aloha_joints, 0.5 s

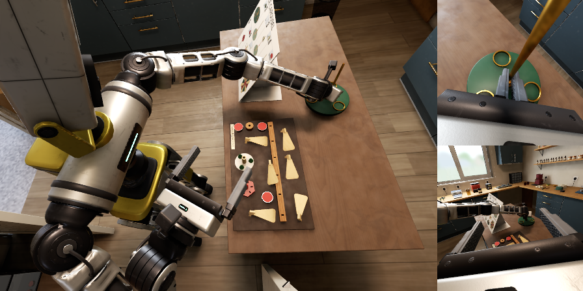R joints 38 32 -15 144 -102 60 -2, 332 -22 413, 32 94 -7, 94 -31 14, 110. L joints 66 35 -77 44 -152 59 81, 653 485 63, 44 59 -67, 80 -60 0, 7. Torso joints 476. Base. Camera 412 -161 793, -21 41 -89, 97 19 -14
[1.151, 0.619, -1.335, 0.765, -2.656, 1.029, 1.419, 0.06, 0.659, 0.566, -0.260, 2.510, -1.785, 1.048, -0.029, 1.00, 0.476, 0.000, 0.000, 0.000]

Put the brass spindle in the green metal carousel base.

[1.144, 0.662, -1.342, 0.888, -2.655, 1.099, 1.460, 0.00, 0.654, 0.569, -0.256, 2.513, -1.783, 1.046, -0.031, 1.00, 0.477, 0.000, 0.000, 0.000]
